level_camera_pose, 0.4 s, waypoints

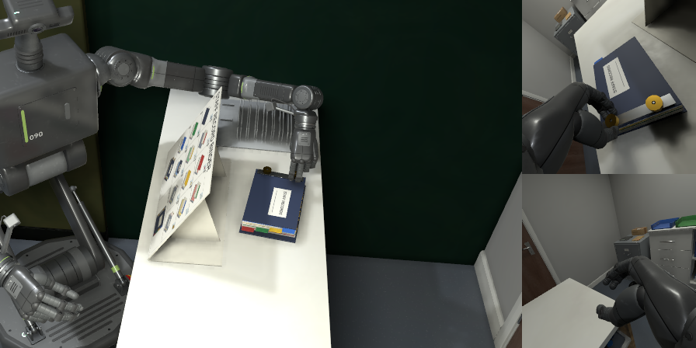R -288 1182 849, 84 53 10, 29 -29 -91, 35, tips 15 22 124, 24 72 125, 7 72 125, -10 40 66, -21 39 60. L 211 1327 1440, 0 100 0, 2 0 100, 16, tips 15 -31 124, 24 -62 126, 6 -62 125, -10 -41 56, -22 -42 51. Base. Camera 1383, 6 68 73, 100 -9 0
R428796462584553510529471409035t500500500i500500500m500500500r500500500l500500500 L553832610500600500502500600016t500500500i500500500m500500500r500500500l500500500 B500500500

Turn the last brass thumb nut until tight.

Rr500500499 L553832610501600499530500595001t500488497i499506498m500504499r500499499
